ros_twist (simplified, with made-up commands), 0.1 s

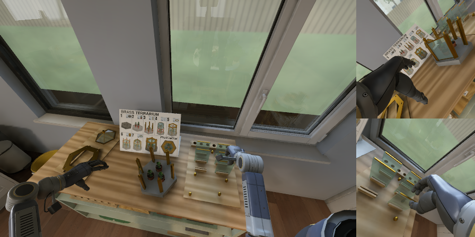R 484 -313 168, 11 -3 -99, 96 -25 12, 24, tips 15 27 124, 24 66 125, 6 67 126, -10 40 66, -21 39 60. L 446 354 174, 26 -22 -94, -72 60 -34, 96, tips 15 12 123, 21 -106 124, 4 -106 125, -13 -107 122, -28 -104 102. Base. Camera 117 -7 802, 75 -7 -65, -9 -100 0

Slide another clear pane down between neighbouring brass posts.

right_twist: {linear: {x: 0.000, y: 0.001, z: -0.053}, angular: {x: 0.00, y: 0.00, z: 0.00}}
right_gripper: {position: 0.016}
right_thumb: {thumb_x: 0.000, thumb_y: 0.020, thumb_z: 0.005}
right_index: {index_x: 0.000, index_y: -0.025, index_z: 0.000}
right_middle: {middle_x: 0.000, middle_y: -0.030, middle_z: 0.000}
right_ring: {ring_x: 0.000, ring_y: 0.000, ring_z: 0.000}
right_little: {little_x: 0.000, little_y: 0.000, little_z: 0.000}
left_twist: {linear: {x: 0.000, y: 0.000, z: 0.000}, angular: {x: 0.00, y: 0.00, z: 0.00}}
left_gripper: {position: 0.096}
left_thumb: {thumb_x: 0.000, thumb_y: 0.000, thumb_z: 0.000}
left_index: {index_x: 0.000, index_y: 0.000, index_z: 0.000}
left_middle: {middle_x: 0.000, middle_y: 0.000, middle_z: 0.000}
left_ring: {ring_x: 0.000, ring_y: 0.000, ring_z: 0.000}
left_little: {little_x: 0.000, little_y: 0.000, little_z: 0.000}
cmd_vel: {linear: {x: 0.000, y: 0.000}, angular: {z: 0.00}}
